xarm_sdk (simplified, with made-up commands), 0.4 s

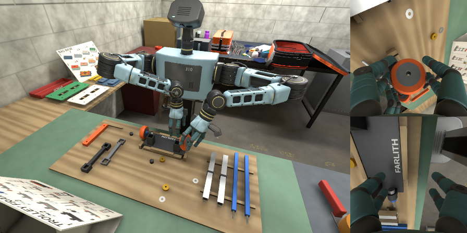R 276 37 88, 4 9 -100, -100 0 -4, 85, tips 19 -50 131, 19 50 131, -19 50 131, -19 -50 131. L 407 130 135, 32 -33 -89, 85 -32 43, 49, tips 18 33 131, 19 -33 131, -19 -40 131, -19 40 131. Base. Camera 927 222 652, -78 -24 -58, -31 95 3
right.set_servo_cartesian([275.6, 36.6, 88.3, -177.6, 4.9, -90.0])
right.set_gripper_position(643)
right.move_thumb(18.6, -50.4, 131.1)
right.move_index(18.6, 50.3, 131.2)
right.move_middle(-18.6, 50.2, 131.3)
right.move_ring(-18.6, -50.3, 131.1)
left.set_servo_cartesian([406.9, 130.1, 134.7, 154.2, 10.4, 64.6])
left.set_gripper_position(376)
left.move_thumb(18.2, 32.6, 131.5)
left.move_index(18.6, -33.0, 131.1)
left.move_middle(-18.6, -40.4, 131.4)
left.move_ring(-18.6, 39.7, 131.4)
base.move(0.0, 0.0, 0.0)

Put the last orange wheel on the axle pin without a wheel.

right.set_servo_cartesian([273.4, 53.8, 58.9, -177.2, 4.3, -90.0])
right.set_gripper_position(644)
right.move_thumb(18.6, -50.6, 131.0)
right.move_index(18.6, 50.6, 131.2)
right.move_middle(-18.6, 50.1, 131.3)
right.move_ring(-18.6, -50.6, 131.3)
left.set_servo_cartesian([332.3, 191.7, 100.8, 174.3, 32.8, 84.6])
left.move_thumb(18.2, 32.8, 131.5)
left.move_index(18.6, -33.4, 131.6)
left.move_middle(-18.6, 4.7, 117.4)
left.move_ring(-18.6, -5.3, 117.4)
base.move(0.0, -0.1, 0.0)
